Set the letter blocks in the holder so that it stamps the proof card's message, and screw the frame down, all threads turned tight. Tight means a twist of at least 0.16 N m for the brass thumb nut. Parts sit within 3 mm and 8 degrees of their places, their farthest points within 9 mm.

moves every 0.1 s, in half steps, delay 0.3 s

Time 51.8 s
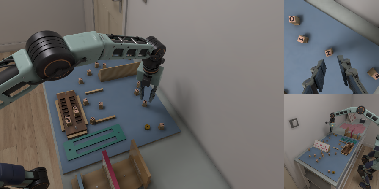C546 R527671412504599512595500468031e456579351

R500504500
hold
hold
hold
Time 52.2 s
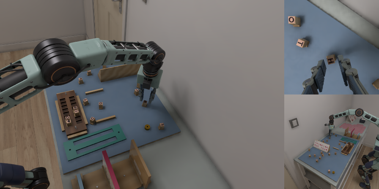C546 R528677415504599513596500471031e458585354

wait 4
R497518501
R496536499501502498500
R497538498
R499524497500500500480
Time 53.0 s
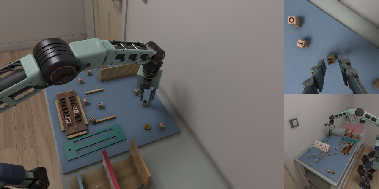C546 R528677415504599513596500470031e458585354

hold
R500504500
hold
hold
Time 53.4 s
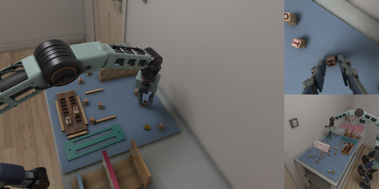C546 R527683415504599513595500470029e459587354

hold
R500498500500500500493
R500488500500500500504
R494474498
R477464492500494500500
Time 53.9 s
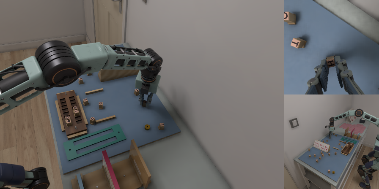C546 R527684415504599513595500470017e459587354

R458462484500488500500
R431466473500482500500
R411474467499476502500
R399480461499470502500
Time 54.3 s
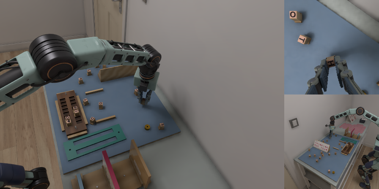C546 R524678414504599514596500473017e457582352

R394484457501468503500
R392488456499468504500
R391490458498468503500
R390492460499468502500
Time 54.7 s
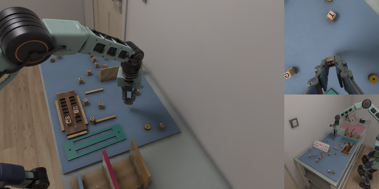C546 R504673406502599514600499492017e449563344

R389494457499466502500
R394496457498468503500
R399498461498470503500
R411500467499474502500
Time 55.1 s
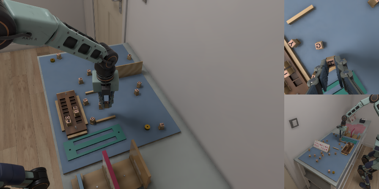C546 R480670397499599515599498516017e437549335

R427502472501480503500
R452506482501488503500
R471508490499492502500
R488508497
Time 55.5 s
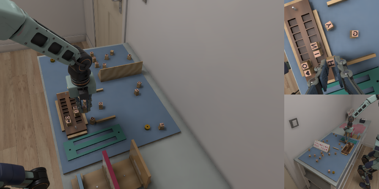C546 R459670389496599513593499537017e427540328

hold
hold
hold
R500514500499502502500
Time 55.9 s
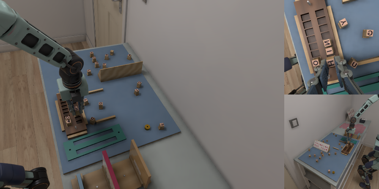C546 R454672387495599513591500541017e424539327

R499528502
R499530502
R499526502
R500520500
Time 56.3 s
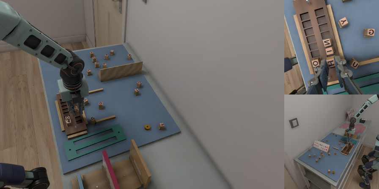C546 R454674386494599512591501541017e425539328

R500518500
R500514500
R500512500
R500508500
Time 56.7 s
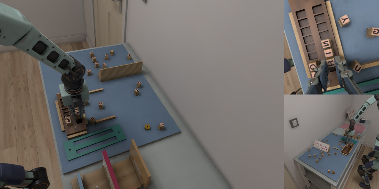C546 R454679387494599512591501541017e429542330

hold
hold
R500502500500500500510
R500502500500500500508
hold
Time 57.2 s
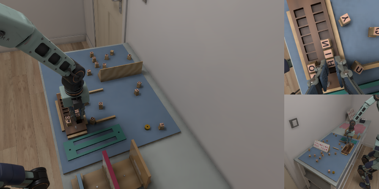C546 R454681387494599512591501541017e430543331

hold
R500492500
R500482500
R502468501
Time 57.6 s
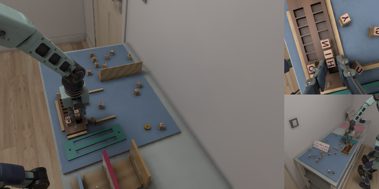C546 R454682387494599512591500541025e430543331

R505452503500502500500
R522448517500514500506
R549460538500530500500
R571478555499542502500
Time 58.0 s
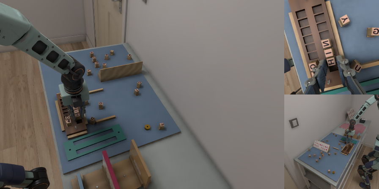C546 R454678387494599512591500541025e428541330

R581492562500550500500
R585500564501554498500
R586504565499556497500
R585508564499556497500
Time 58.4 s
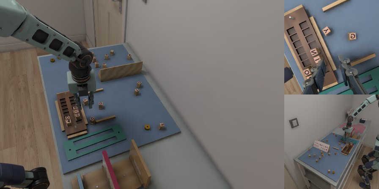C546 R463669394496599513598501521031e427541331

R585510564501556498500
R586512563501556498500
R586514563501556496500
R585514564501554496500
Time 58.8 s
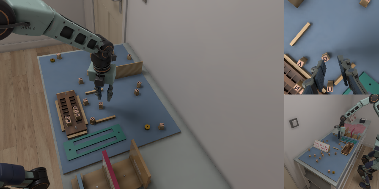C546 R482669408502599513598501480031e435550343

R583514566502554497500
R576514559501548498500
R561514546501538498500
R544514535502528497500
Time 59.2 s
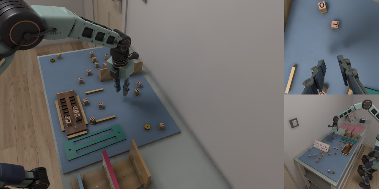C546 R501672422507599511581500441031e441564357

R529514522501516496500
R517510511
R507506504501502498500
hold
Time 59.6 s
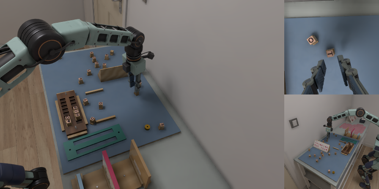C546 R514675433510599508559500419031e446582368

R500498500
hold
R500510500
R500530500
